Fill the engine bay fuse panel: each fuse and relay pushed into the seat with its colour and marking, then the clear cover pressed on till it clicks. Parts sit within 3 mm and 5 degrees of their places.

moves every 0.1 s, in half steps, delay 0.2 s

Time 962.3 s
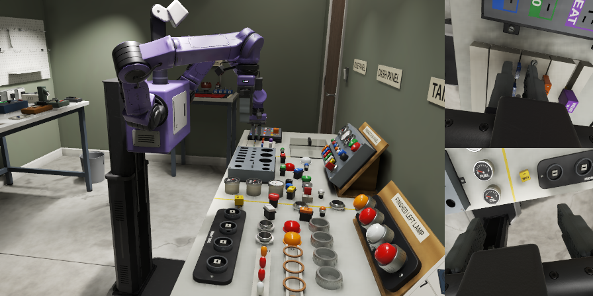C517 R518558516500600500481500402094e438515493 L548625696500600500598500482018e498504678

hold
hold
hold
L500500500500500500482
hold
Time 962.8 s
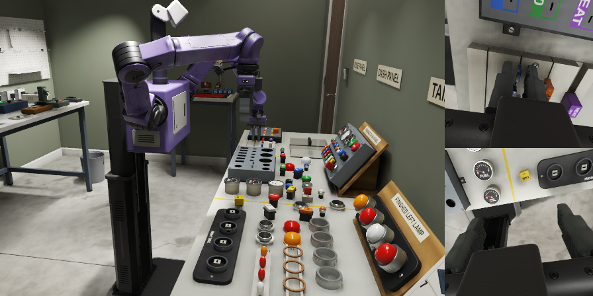C517 R517558516500600500481500402094e438515493 L548626696500600500598500482018e499505678

hold
hold
hold
hold
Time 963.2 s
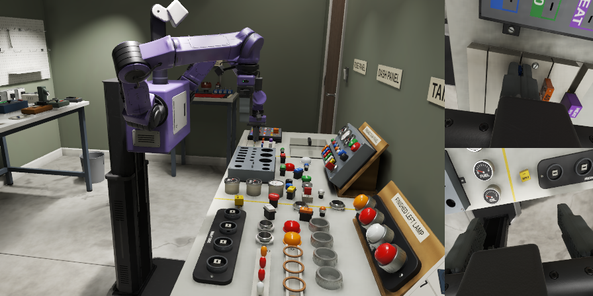C517 R517558516500600500481500402094e438515493 L548626696500600500598500482004e499505678

L500496500
L500484500
L501468502
L503444514
L508426532
L517430570
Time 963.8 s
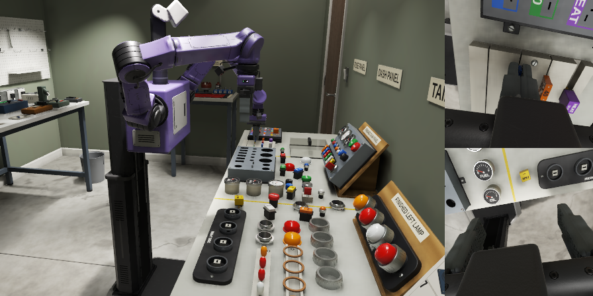C517 R518558516500600500481500402094e438515493 L548622696500600500598500481004e496503678

L526448604
L531468631
L535480644e513532581
L536490649
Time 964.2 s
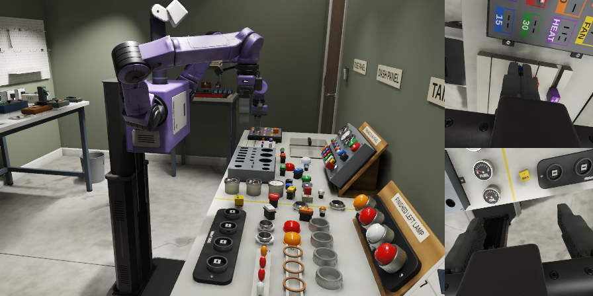C517 R517558516500600500481500402094e438515493 L551612709500600500598500481004e494502684

L536496650
L534502650
L536510649
L531520635
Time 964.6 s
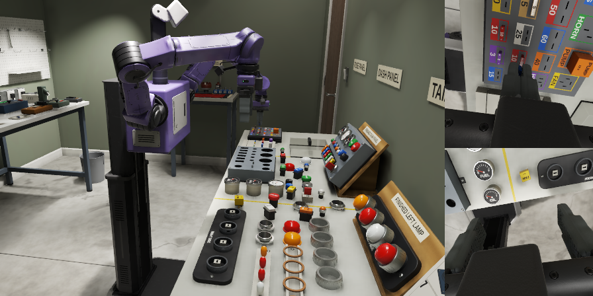C517 R517558516500600500481500402094e438515493 L557611732500600499598500482004e497510697

L527530615
L519538578
L511540542
L504530516
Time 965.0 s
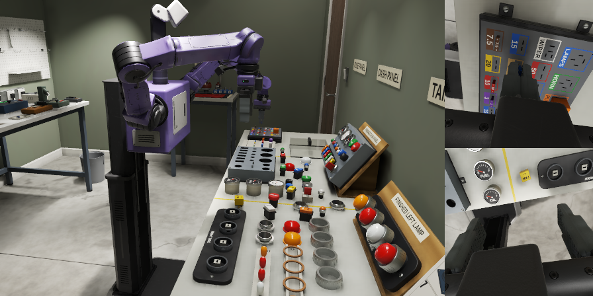C517 R518558516500600500481500402094e438515493 L561614750499600499598500482004e501518705

hold
hold
hold
hold
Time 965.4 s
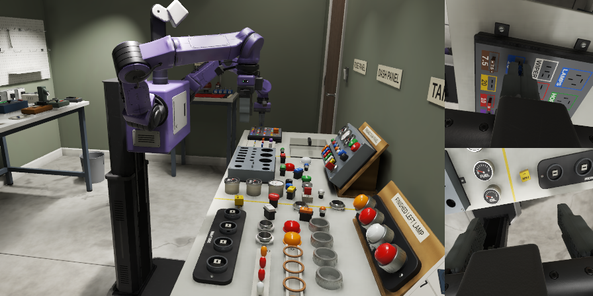C517 R518558516500600500481500402094e438515493 L562619753500600500598500482004e503524709

L502504499
L501508497
L501510497
L499514498
L500516500
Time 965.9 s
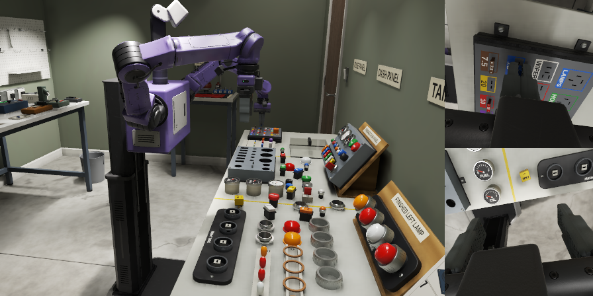C517 R518558516500600500481500402094e438515493 L562619753500600500598500482004e503524709

L500520500
L500524500
L500530500
L500536500
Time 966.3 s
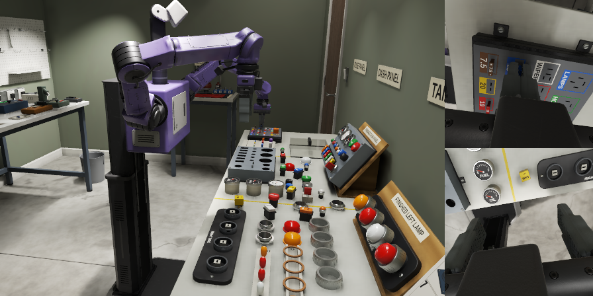C517 R517558516500600500481500402094e438515493 L562621753500600500598500482004e504525709

L500542500
L500538500
L500530500
L500516500
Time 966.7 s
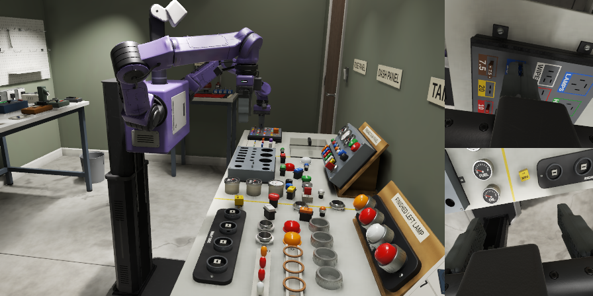C517 R517558515500600500481501402094e438515493 L562622753501600501598500482004e504526709

L500500500
L500496500
hold
hold
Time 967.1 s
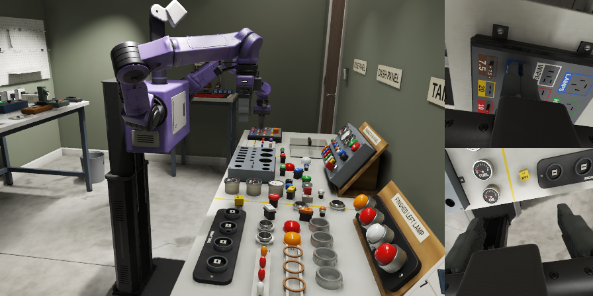C517 R517558516500600500481500402094e438515493 L562622753500600500598500482004e504525709

hold
hold
L502498499500500500514
hold
hold
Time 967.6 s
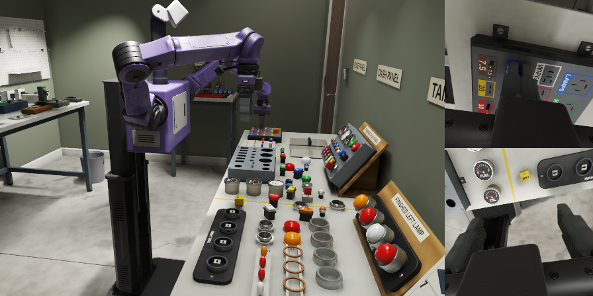C517 R518558516500600500481500402094e438515493 L562622753500600500598500482004e504525709

L498498501
L498488501
L498474496
L493464470
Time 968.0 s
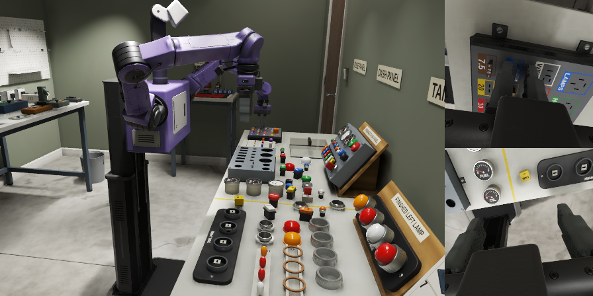C517 R517558516500600500481500402094e438515493 L562621753500600500598500482018e504525709

L485462438
L476468404
L470476383
L467484368e469430433
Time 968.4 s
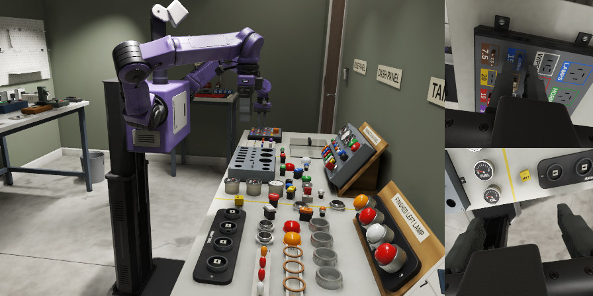C517 R518558516500600500481500402094e438515493 L561617748500600500598500482018e501518704

L465490365e471438432
L466496362
L466500362
L466506362
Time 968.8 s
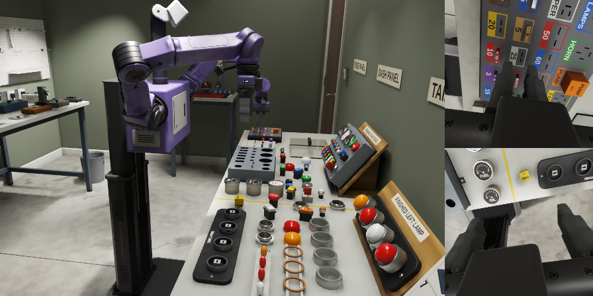C517 R517558516500600500481500402094e438515493 L556614728500600501598500482018e497508693

L465510360
L466514362
L466518367
L471534389
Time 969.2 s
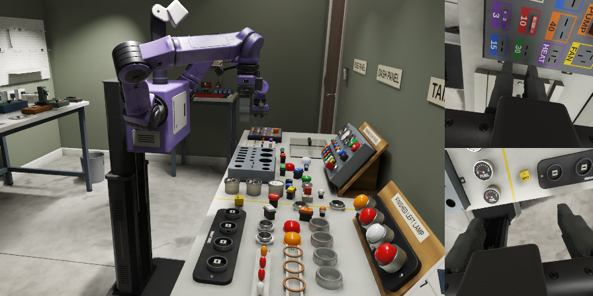C517 R518558516500600500481500402094e438515493 L551615706500600501598500482018e494502681

L478550416
L487556450
L494552476
L495536491
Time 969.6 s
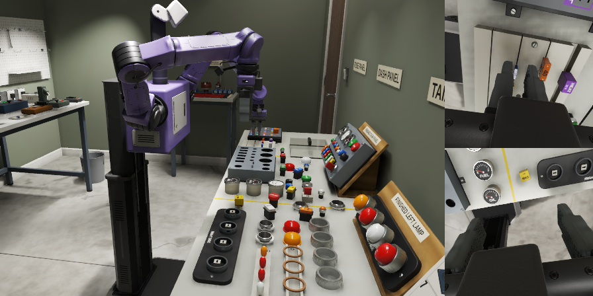C517 R517558516500600500481500402094e438515493 L547620689500600501598500482018e495502673

hold
L499506498
hold
hold
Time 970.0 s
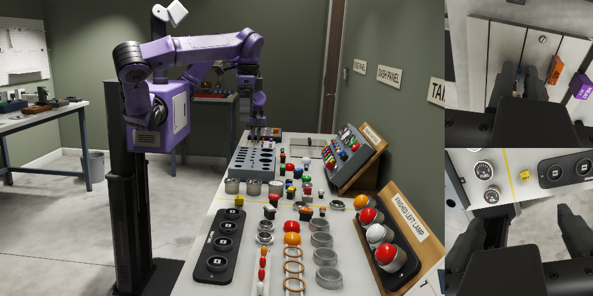C517 R518558516500600500481500402094e438515493 L546626687500600500598500482018e498503673

hold
L501500502500500500482
hold
L500500500
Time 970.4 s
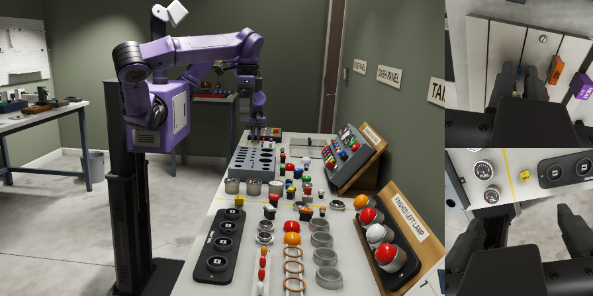C517 R518558516500600500481500402094e438515493 L546626687500600500598500482009e498504673

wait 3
L500496500
L500486500
L500470504
L501454522
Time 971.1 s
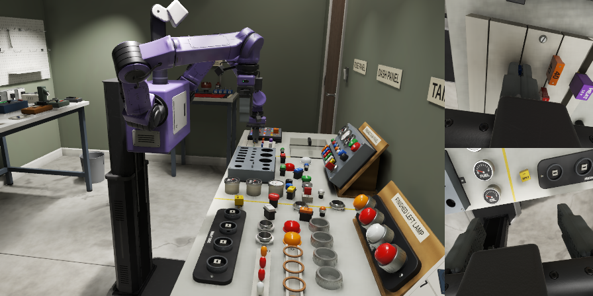C517 R517558516500600500481500402094e438515493 L546626687500600500598500482004e498503673

L500444547
L500450581
L501464608
L501484626500500500500
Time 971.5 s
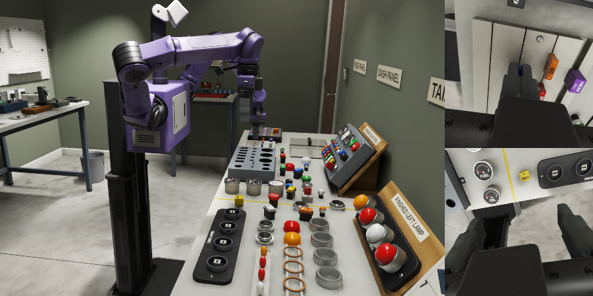C517 R517558516500600500481500402094e438515493 L546619691500600500598500482004e493500675

L501500626
L501514604
L501522574e511522551
L500518543e508516532
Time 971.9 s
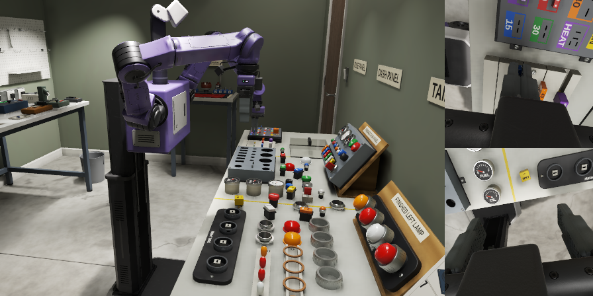C517 R517558516500600500481500402094e438515493 L547616707500600499598500482004e492501683

L500512521
hold
hold
hold
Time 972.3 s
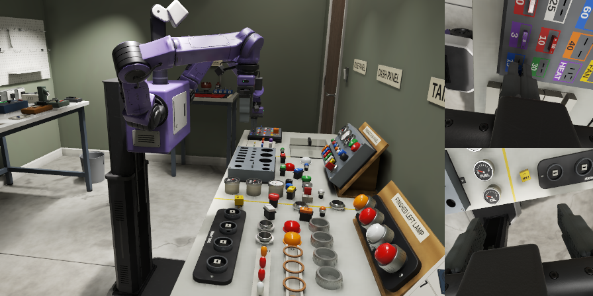C517 R518558516500600500481500402094e438515493 L547619717500600500598500482004e494504690

L500502500
L500506500
L500510500
L500514500
L499516498
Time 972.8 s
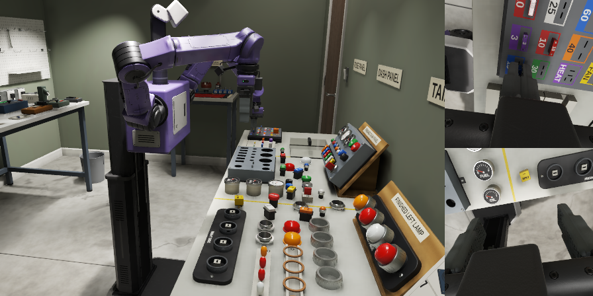C517 R517558516500600500481500402094e438515493 L547619717500600500598500482004e494504690

L500520500
L500524500
L500530500
L500534500
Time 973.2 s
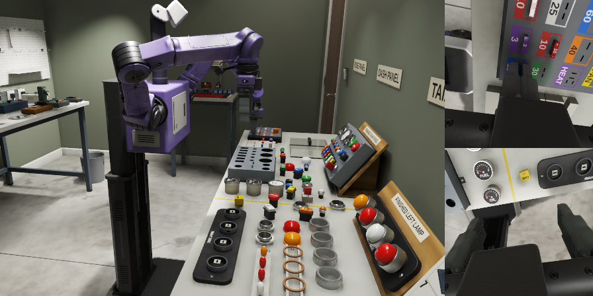C517 R517558516500600500481500402094e438515493 L547620717500600500598500482004e495505690

L500538500
L500534500
L500530500
L500514500
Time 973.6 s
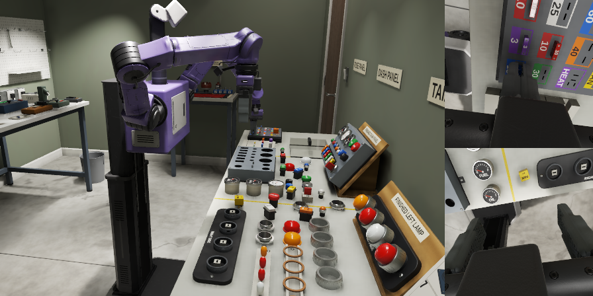C517 R517558515500600500481500402094e438515493 L546622717501600501598499481004e496506691

L500498500
L500494500
hold
hold
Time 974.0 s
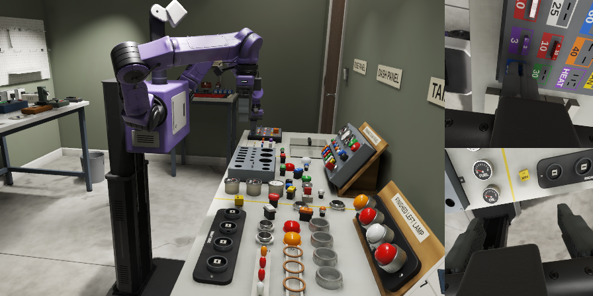C517 R517558516500600500481500402094e438516493 L547622717500600500598500482004e495506690

hold
hold
L500496500500500500514
L500498500
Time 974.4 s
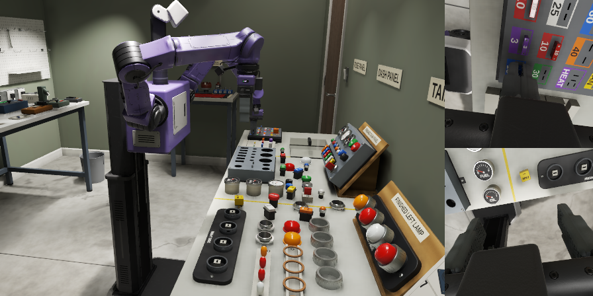C517 R518558516500600500481500402094e438515493 L547622717500600500598500482004e495506690

hold
L500500500
L500488500
L499474494
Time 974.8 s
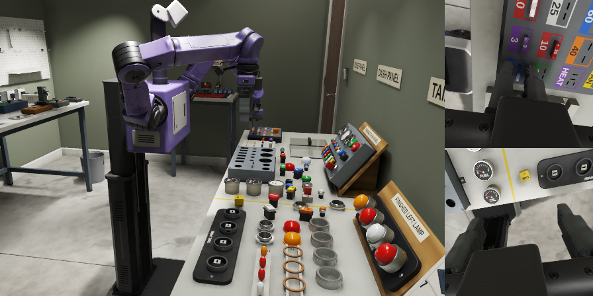C517 R517558516500600500481500402094e438515493 L547621717500600500598500482018e495505690

L497462465
L494460429
L495468392
L493482366
